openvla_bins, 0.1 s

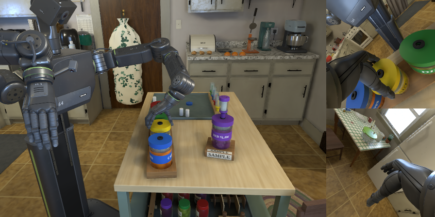R -251 55 551, 3 92 40, 33 37 -87, 81, tips 13 -10 103, 18 89 104, 3 90 105, -11 90 102, -24 88 86. L -15 66 1001, 3 92 39, 100 -4 1, 81, tips 12 13 102, 18 -88 105, 3 -85 105, -11 -82 102, -23 -80 90. Base. Camera 1447, -2 -92 -39

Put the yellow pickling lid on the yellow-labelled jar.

128 128 128 128 128 128 255 128 128 128 128 128 128 128 128 128 128 128 128 128 128 128 128 127 128 128 128 128 255 128 129 128 128 127 127 128 127 128 128 127 128 128 127 128 128 128 128
